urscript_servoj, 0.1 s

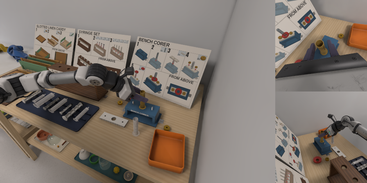R joints -31 75 83 113 125 54 -30, 752 -339 121, 44 -65 -61, -83 -56 0, 42. Torso joints 660. Base. Camera 272 -501 529, 74 29 -60, 36 -93 -1
servoj([-0.5388, 1.3155, 1.4568, 1.9688, 2.1742, 0.9477, -0.5159])
rq_move(159)
set_torso([0.660])
set_base([0.000, 0.000, 0.0000])

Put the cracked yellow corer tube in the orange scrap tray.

servoj([-0.5406, 1.3149, 1.4571, 1.9721, 2.1751, 0.9488, -0.5171])
rq_move(219)
